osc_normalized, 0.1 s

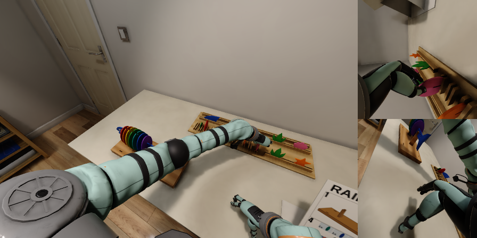R 320 -57 823, 0 0 -100, 64 77 0, 81, tips 13 -11 103, 18 88 105, 3 89 106. L 663 -64 848, 67 -7 -74, 5 100 -4, 12, tips 13 -27 105, 18 -51 106, 3 -51 105. Base. Head 30 37. Camera 125 42 1394, 62 40 -67, 50 -87 -5

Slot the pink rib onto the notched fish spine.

[0.000, 0.000, 0.000, 0.000, 0.000, 0.000, -1.00, 0.000, 0.000, 0.000, 0.000, 0.000, 0.000, 0.000, 0.000, 0.000, 0.000, 0.000, 0.000, 0.000, 0.000, 0.000, 0.90, 0.000, -0.019, 0.000, 0.000, 0.019, 0.000, 0.000, 0.016, 0.000, 0.000, 0.000, 0.000, 0.000, 0.000]
